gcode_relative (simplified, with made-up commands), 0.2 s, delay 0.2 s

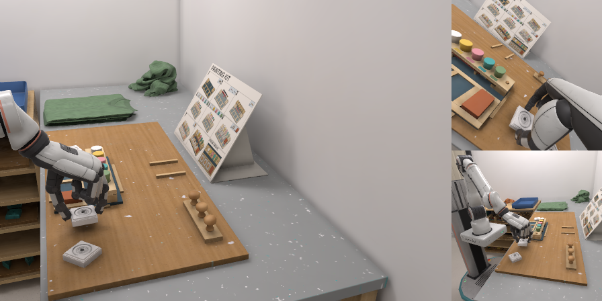R 542 -100 863, 0 0 -100, 96 28 0, 30, tips 21 33 177, 22 106 178, 9 63 90, -14 59 81, -31 59 73. Base. Camera 733 -1030 1416, 14 91 -40, 99 -14 4

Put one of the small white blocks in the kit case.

G91 G1 X-13.7 Y42.2 Z5.2 A-0.2 B-0.2 C-0.6 S15.4
